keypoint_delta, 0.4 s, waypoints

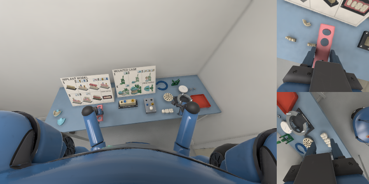R 336 702 295, 12 94 32, -32 34 -88, 50. L -351 793 304, -8 95 30, 97 0 25, 51. Base. Camera 1717, 0 83 56, 100 0 0

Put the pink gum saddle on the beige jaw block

R500500500500501501500501501 L593473547452501505494501462 B500500500
